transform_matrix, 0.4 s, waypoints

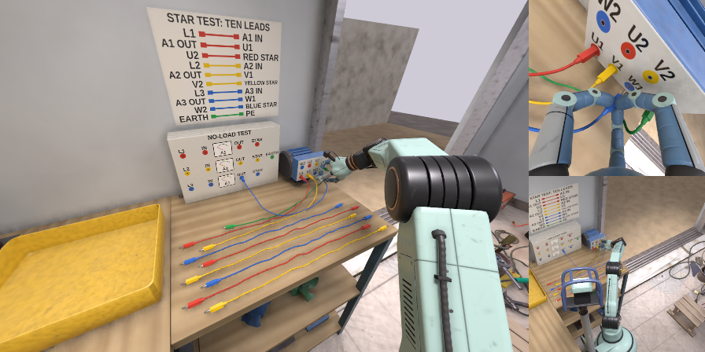R 607 -319 914, 69 25 -68, 36 -93 3, 6, tips 0 -13 133, 6 3 130, -11 8 133. Base. Head -24 30. Camera 100 173 1307, 79 -35 -51, -41 -91 0
matrix: 0.624 0.362 0.693 0.607 0.265 -0.932 0.248 -0.319 0.735 0.029 -0.677 0.914; gripper: 0.006; thumb: 0.000 -0.013 0.133; index: 0.006 0.003 0.130; middle: -0.011 0.008 0.133
base: 0.000 0.000 0.000
head: -0.420 0.532

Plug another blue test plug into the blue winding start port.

matrix: 0.618 0.361 0.698 0.619 0.267 -0.932 0.245 -0.319 0.739 0.035 -0.672 0.913; gripper: 0.000; thumb: 0.000 -0.010 0.131; index: 0.004 0.002 0.130; middle: -0.007 0.004 0.130
head: -0.419 0.532
